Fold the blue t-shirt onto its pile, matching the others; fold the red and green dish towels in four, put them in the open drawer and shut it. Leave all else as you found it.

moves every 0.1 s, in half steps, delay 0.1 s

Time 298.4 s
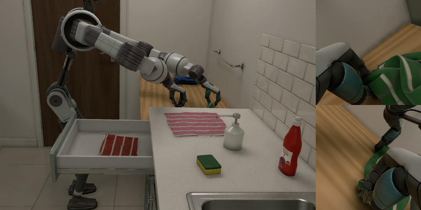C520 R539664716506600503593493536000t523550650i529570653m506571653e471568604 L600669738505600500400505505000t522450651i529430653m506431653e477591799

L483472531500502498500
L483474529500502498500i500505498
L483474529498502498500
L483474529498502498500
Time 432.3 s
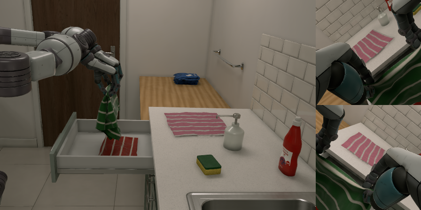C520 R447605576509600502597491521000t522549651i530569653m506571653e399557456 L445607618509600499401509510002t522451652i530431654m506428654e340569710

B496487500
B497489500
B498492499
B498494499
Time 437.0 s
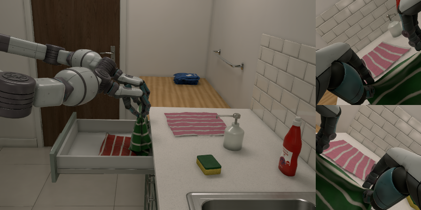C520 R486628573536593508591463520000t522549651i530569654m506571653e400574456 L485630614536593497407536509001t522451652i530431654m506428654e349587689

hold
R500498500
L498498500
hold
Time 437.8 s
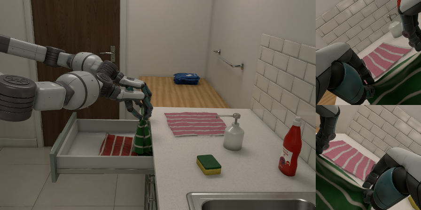C520 R489630573538592509590461520000t522549651i530569654m506571653e399575456 L487632614539592497408539509001t522451652i530431654m506428654e349589687

hold
hold
hold
hold
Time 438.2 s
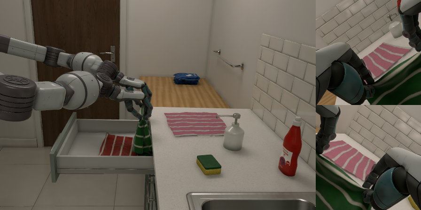C520 R488630573538592509590461520000t522549651i530569654m506571653e399575456 L487632614539592497408539509001t522451652i530431654m506428654e349589687

R498510500 L498510500
R496522500500500498500 L496520500500500498500
R494528500e496512500 L496528500
R496526500500500496500e496508500 L496528500500500496500
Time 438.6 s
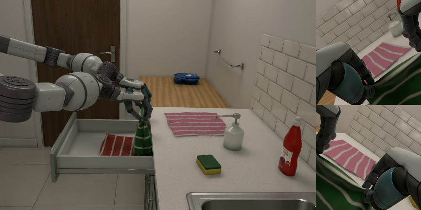C520 R488632573538592509590461520000t522549651i530569654m506571653e399577456 L486634614539592497408539509001t522451652i530431654m506428654e348591687

R490524499 L490524501
R480530497 L480528499
R476526498 L476526500
R476524500 L476524500
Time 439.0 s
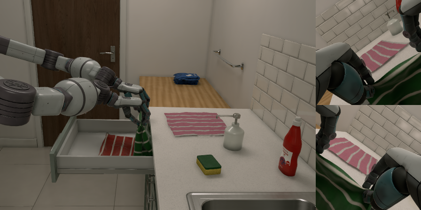C520 R486638573540591509589459520000t522549651i530569654m506571653e398580456 L484640614541591496409541509001t522451652i530431654m506428654e346595687

R476524500 L476526500
R476522500 L478522497
R478520497 L478520499
R476522498 L476522500
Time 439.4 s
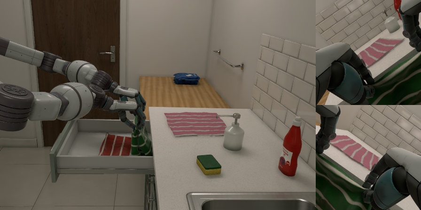C520 R481643572540591509589459520000t522549651i530569654m506571653e396583455 L479645614541591496409541509001t522451652i530431654m506428654e342599689

R476520500e498506494 L476520500e487506511
R476520500 L478520499
R478520499 L478520497
R478520499 L478522497
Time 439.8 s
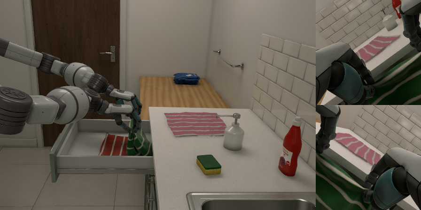C520 R476647572540591509589459520000t522549651i530569654m506571653e395585454 L474649614541591496409541509001t522451652i530431654m506428654e339601691

R478520497 L478520499
R476520498 L476520500
R476518498 L474518500
R474518500 L476518500
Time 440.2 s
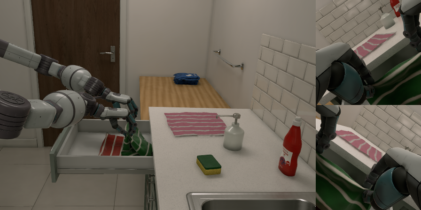C520 R471652572540591509589459519000t522549651i530569654m506571653e394588453 L469654613541591496409541509001t522451652i530431654m506428654e335604692

R474518500e496504496 L476518498
R476518500 L476520498
R478516499 L476516500
R474520498 L474520500
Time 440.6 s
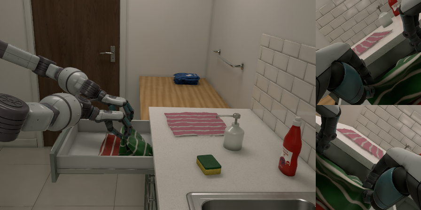C520 R466655572540591509589459519000t522549651i530569654m506571653e393590452 L464657613541591496409541509001t522451652i530431654m506428654e331607693

R474518498 L474518500
R474518500 L476516500
R474518500 L476518500e484504507
R474516500 L476516498
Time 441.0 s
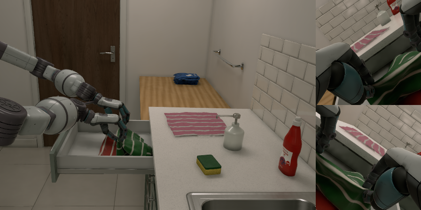C520 R460659571540591509589459519000t522549651i530569654m506571653e391593451 L458661613541591496409541509001t522451652i530431654m506428654e327609694

R472518498 L472516498
R468518498e496508494 L466520498
R466514498e496504494 L466516500
R466514500 L468514498
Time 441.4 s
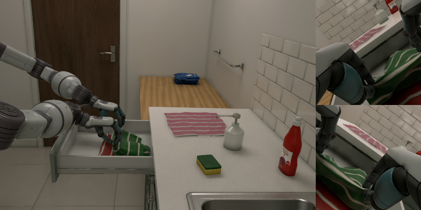C520 R454663571540591509589459519000t522549651i530570654m506571653e389595450 L452665612541591496409541509001t522451652i530431654m506428654e322611695

R468516498 L468514498
R468518498 L468516498
R480510499 L480510501
R494502500
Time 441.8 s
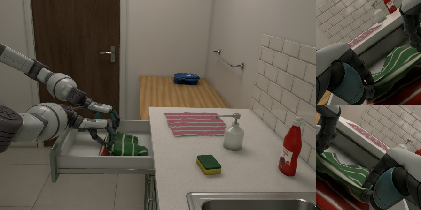C520 R447666571540591509589459519000t522549651i530570654m506571653e387598449 L445668612541591496409541509001t522451652i530431654m506428654e317613697

hold
R500502500500498502500 L502502498500500502500
R500500500
R500498498500500500500 L500498500
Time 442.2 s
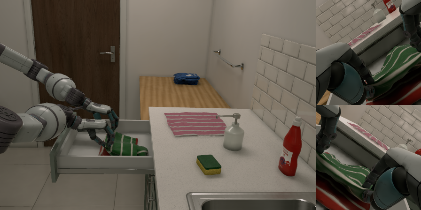C520 R446667571540591509589459520000t522549651i530570654m506571653e387598449 L444668612540591496409540509001t522451652i530431654m506428654e317613697

hold
R500500500
hold
hold
hold
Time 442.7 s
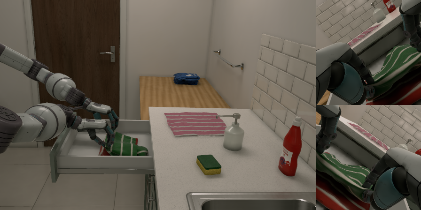C520 R446666571540591509589459520000t522549651i530570654m506571653e387598449 L444668612540592496409540509001t522451652i530431654m506428654e317613697

R488502499 L488502499
R478506499 L478506499e487500509
R472508500e498504498 L472508500e483500509
R472506498 L472506500e480502507
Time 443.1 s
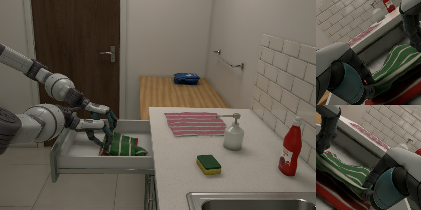C520 R443667571540591509589459520000t522549651i530570654m506571653e387599448 L441669612540592497409540509001t522451652i530431654m506428654e316613698

R474504498 L472506498e480504507
R474508498 L474508498e482504507
R484504499 L484504499
R496498500
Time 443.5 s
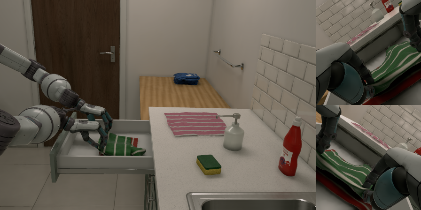C520 R437669570540591509589459520000t522549651i530570654m506571653e386600448 L436670612540591496409540509001t522451652i530431654m506428654e312614699

hold
hold
hold
hold
R512484501 L512484499
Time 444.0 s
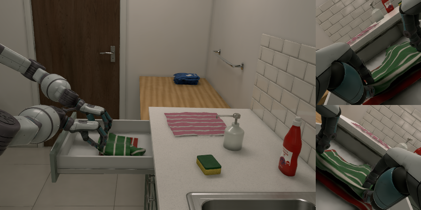C520 R437668570540591509589459520000t522549651i530570654m506571653e386600448 L436670612540592496409540509001t522451652i530431654m506428654e311614700

R526468502500500502500 L526468500500500502500
R534458502498500504500 L534458502500500504500
R532462500e514470499 L532460502
R532462500500500504500e514470499 L532460500500500502500
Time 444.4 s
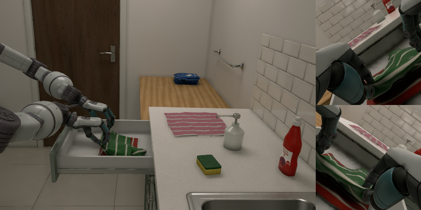C520 R442663571538592509590461520000t522549651i530570654m506571653e387597448 L440665612539592496408539509001t522451652i530431654m506428654e315611699

R532458502500500504500e514470499 L532458502500500504500
R536452504498500506500e516468503 L534454502500500506500
R538446503499500508500e516462503 L538446501501500510500
R540444503499500510500e518458505 L540444501501500512500
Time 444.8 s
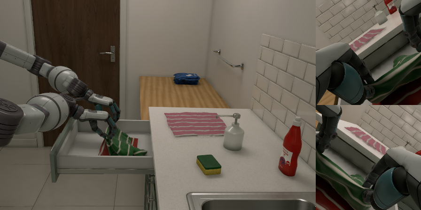C520 R448654571535593508591464520000t522549651i530570654m506571653e390590448 L447656612536593497407536509001t522451652i530431654m506428654e322606699

R542444501499500512500 L542444501501500510500
R542444501497500512500 L540446501501500510500e548454493
R538442501497500510500 L538442501503500510500
R526444502499500510500 L524444500503500512500
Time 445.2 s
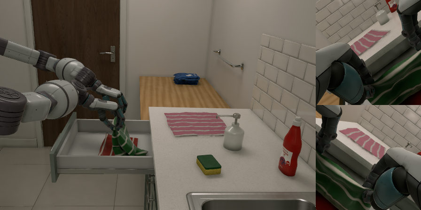C520 R457643571528596506594472521000t522549651i530569654m506571653e394582449 L455645612529596497405529509001t522451652i530431654m506428654e332597698

R512448501499500510500e512464503 L510450499501500512500
R506448500499500510500e510462501 L506446502501500510500
R506446502497500510500 L506446502501500510500
R506446502497500512500 L506446500501500512500
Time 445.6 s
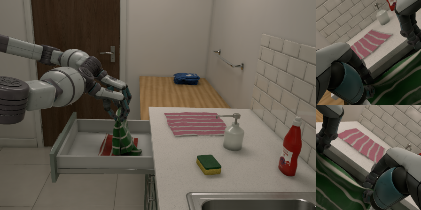C520 R460632571520598505595479522000t522549651i530569654m506571653e397574450 L459634613521598498403521509001t522451652i530431654m506428654e339588697

R506448502499500512500 L504454500499500512500
R500448502499500510500 L500462500489502511500e504474506
R490446503497500508500 L492474503479502509500e487486515
R486444507497500508500 L486478505474500508500e479498519
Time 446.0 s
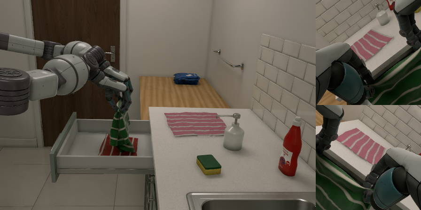C520 R461621572512599503597487522000t522549651i530569654m506571653e399568451 L459624612513599495401513509001t522451652i530431654m506428654e342582697

R487446509499500510500e509466509 L484484505472500508500e475506518
R489456509499500508500 L488498505470502506500e471514518
R491460509498502506500 L492504503468502504500e467518516
R489474509498500506500 L490516501466502504500e465526514
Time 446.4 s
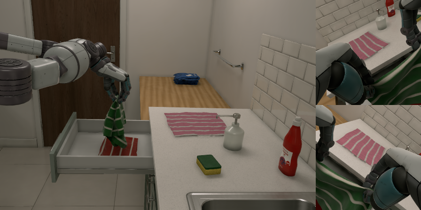C520 R458609573507600502597493522000t522549651i530569654m506571653e400561453 L456620612508597476401510508001t522451652i530431654m506428654e337582700

R491470511500500504500 L490512501466502502500e465526514
R489476511 L488516499466500500500
R487482511 L488522499466500500500
R489480511 L490520497466500498500
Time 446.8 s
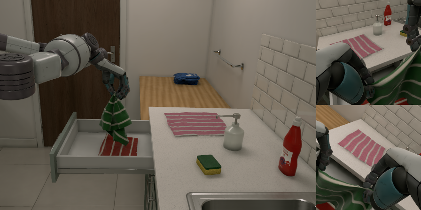C520 R455604575503600501598496522000t522549651i530569654m506571653e401559455 L454623611505588453401509506001t522451652i530431654m506428654e330588703

R491482511 L490522495468500498500
R493486509 L491524489468500498500
R492488507 L495524484466500498500
R494490506 L495526482466500498500
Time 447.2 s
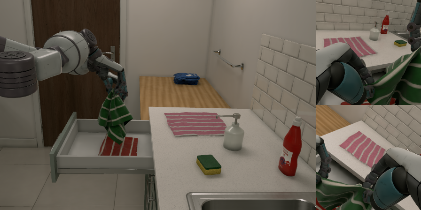C520 R453600577503600501598496522000t522549651i530569654m506571653e402557457 L452627609506574433401512504001t522451652i530431654m506428654e323596704

R494492506 L495526480466500498500
R496492506 L499526478466500498500
R498496506 L502526476466500498500e486564467
R500498506 L502526472466500498500
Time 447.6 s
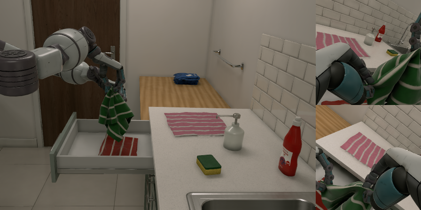C520 R452598578504600501598496522000t522549651i530569654m506571653e403557458 L451631604507556417401513501001t522451652i530431654m506428654e319608700

L502524474470500498500
R500500502 L499518484480500499500
L500504494
hold
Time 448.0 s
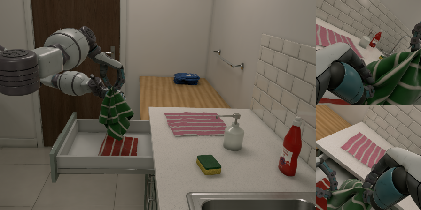C520 R452598579503600501598496522000t522549651i530569654m506571653e403557459 L451635599507537408401514498001t522451652i530431654m506428654e316621691

hold
hold
hold
hold
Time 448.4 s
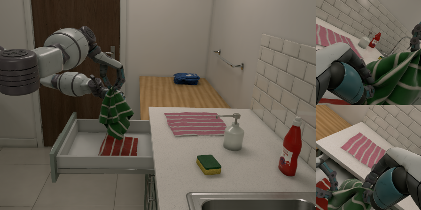C520 R452598579503600501598496522000t522549651i530569654m506571653e403556459 L451635599507537407401514498001t522451652i530431654m506428654e316622691

hold
hold
hold
hold
hold
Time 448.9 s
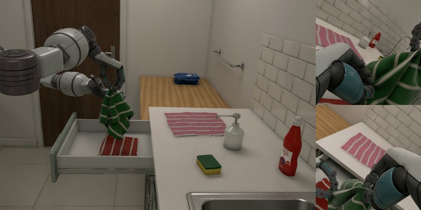C520 R452598579503600501598496522000t522549651i530569654m506571653e403556459 L451635599507537407401514498001t522451652i530431654m506428654e316622691

hold
hold
hold
Lt500500499i500499500m500499500
Lt500509501i500491501m500492501
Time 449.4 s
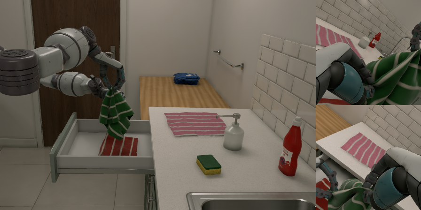C520 R452598579503600501598496522000t522549651i530569654m506571653e403556459 L451635599507537407401514498002t522451652i530431654m506428654e316622691

Lt499515502i500487501m500489501
Lt499515502i500488501
Lt500509501
hold
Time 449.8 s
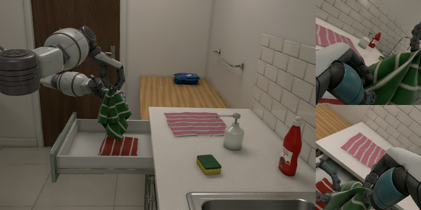C520 R452598579503600501598496522000t522549651i530569654m506571653e403556459 L451635599507537407401514498027t521465653i530418655m506418655e316622691

hold
hold
hold
Lt500501500i500499500m500498500
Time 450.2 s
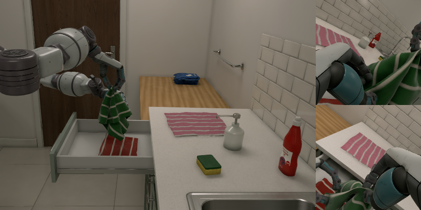C520 R452598579503600501598496522000t522549651i530569654m506571653e403556459 L451635599507537407401514498030t522467653i530417655m506417655e316622691

L500500498t500505500i500495500m500495500
L500502494t500508500i500492500m500492500
L501504490t500511500i500490500m500490500
L501504490t500511500i500489500m500489500
